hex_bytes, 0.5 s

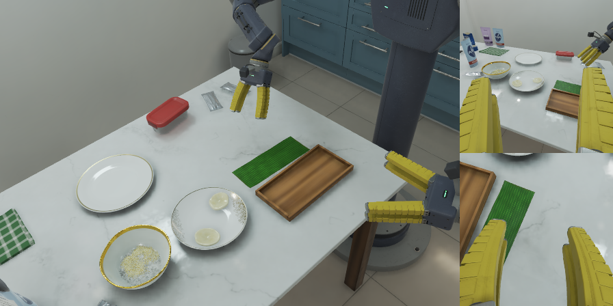R -24 839 1059, -30 80 -52, -81 8 58, 80. L 241 653 558, -86 7 51, 50 -13 86, 110. Camera 986, -7 69 72, 100 10 0

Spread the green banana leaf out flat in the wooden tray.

7E651AA076A85758C04698008007FE801800800002
